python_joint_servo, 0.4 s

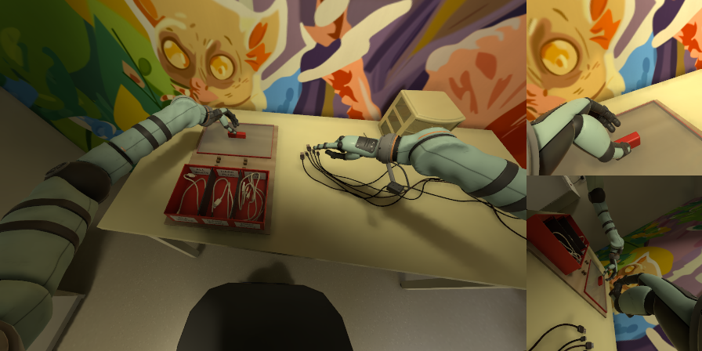R joints 41 76 -33 121 94 -33 -17, 510 -180 151, 39 25 -88, 34 85 39, 0, tips 27 65 79, 24 92 102, 5 34 54. L joints 69 42 -50 66 86 -47 51, 700 124 71, -2 -55 -84, -100 3 0, 28, tips 12 -19 105, 18 -59 105, 3 -59 105. Torso joints 171. Base. Head 2 44. Camera 187 2 533, 55 2 -84, 3 -100 -1
right.servo_j([0.712, 1.328, -0.579, 2.110, 1.640, -0.577, -0.301])
right.gripper.move(0.000)
right.move_thumb(0.027, 0.065, 0.079)
right.move_index(0.024, 0.092, 0.102)
right.move_middle(0.005, 0.034, 0.054)
left.servo_j([1.197, 0.735, -0.878, 1.150, 1.497, -0.813, 0.883])
left.gripper.move(0.028)
left.move_thumb(0.012, -0.019, 0.105)
left.move_index(0.018, -0.059, 0.105)
left.move_middle(0.003, -0.059, 0.105)
torso.move(0.171)
base.move(0.000, 0.000, 0.000)
head.move(0.028, 0.768)

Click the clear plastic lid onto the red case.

right.move_thumb(0.028, 0.066, 0.079)
right.move_middle(0.004, 0.034, 0.054)
left.servo_j([1.182, 0.701, -0.875, 1.095, 1.498, -0.782, 0.824])
head.move(0.026, 0.766)
